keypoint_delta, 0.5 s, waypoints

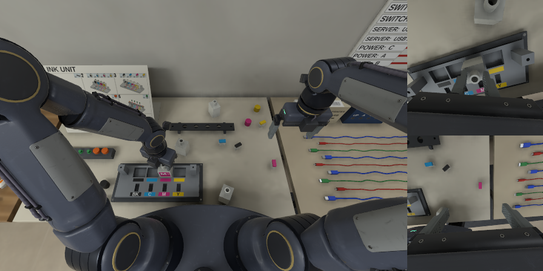R 267 483 314, 0 100 0, 100 0 0, 110. L -150 655 286, 0 100 0, 93 0 -38, 32. Base. Head 0 57. Camera 1544, 0 84 54, 100 0 0

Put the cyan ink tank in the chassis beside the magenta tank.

R457531471540500487458500512 L474469502501500509497499496 B500500500
